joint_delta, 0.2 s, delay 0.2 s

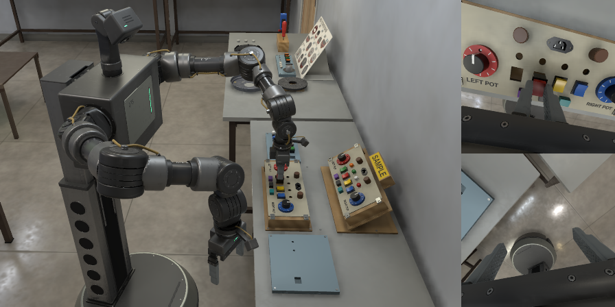R joints 115 46 -125 96 -72 15 -25, 535 -404 179, 0 0 -100, -32 -95 0, 110. L joints 97 15 -116 77 -68 12 -14, 595 165 91, 0 0 -100, 22 -98 0, 18. Torso joints 738. Camera 739 -1207 1069, -20 82 -54, 97 24 0

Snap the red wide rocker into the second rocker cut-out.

L492498498495505495498482
